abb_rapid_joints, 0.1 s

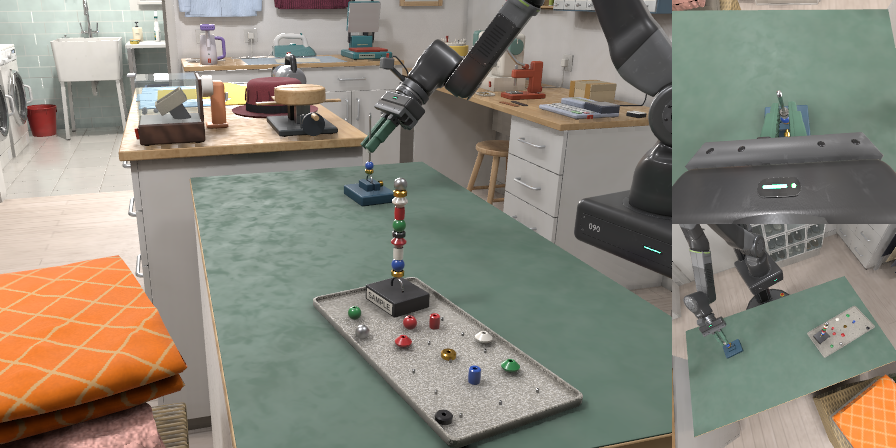R joints 57 43 102 -97 -34 -126, 482 -402 118, 70 -4 -71, -6 -100 0, 12. Torso joints 434. Base. Camera 1128 736 407, -42 -84 -34, -89 45 0
MoveAbsJ [56.7,42.5,102.4,-96.7,-34.3,-125.6], vmax, fine, tool0;
g_MoveTo 12.1;
Set_torso [433.7];
Set_base [0.0,0.0,0.0];

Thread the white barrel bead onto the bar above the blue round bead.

MoveAbsJ [56.2,44.3,102.9,-93.2,-33.7,-129.4], vmax, fine, tool0;
g_MoveTo 0.0;
Set_base [-0.1,-0.2,0.0];
